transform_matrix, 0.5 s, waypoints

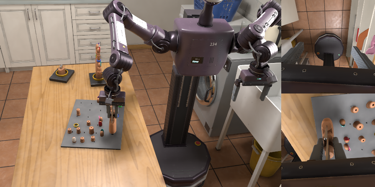R 420 -485 1002, 0 1 -100, -9 -100 -1, 22. L 539 60 1184, 0 0 -100, 0 -100 0, 110. Base. Camera 1377 -495 1829, -80 11 -59, 9 99 6
right matrix: 0.996 -0.093 -0.001 0.420 -0.093 -0.996 0.006 -0.485 -0.002 -0.006 -1.000 1.002; gripper: 0.022
left matrix: 1.000 -0.001 -0.002 0.539 -0.001 -1.000 0.003 0.060 -0.002 -0.003 -1.000 1.184; gripper: 0.110
base: 0.000 0.000 0.000

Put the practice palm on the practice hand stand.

right matrix: 0.994 -0.113 0.001 0.374 -0.113 -0.994 0.006 -0.542 0.000 -0.006 -1.000 1.061; gripper: 0.000
left matrix: 1.000 0.000 -0.001 0.538 0.000 -1.000 0.001 0.061 -0.001 -0.001 -1.000 1.184
